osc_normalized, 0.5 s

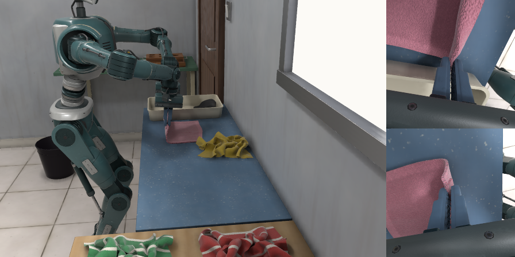R 367 -255 882, -11 0 -99, -99 -1 11, 4. L 374 -60 881, -9 -1 -100, -100 0 9, 4. Base. Camera 315 -1718 1428, 10 93 -37, 99 -11 -2

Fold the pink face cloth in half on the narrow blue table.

[0.532, -0.016, -0.163, -0.005, 0.198, -0.022, 1.00, 0.568, -0.006, -0.155, 0.009, 0.195, -0.019, 1.00, 0.000, 0.000, 0.000]
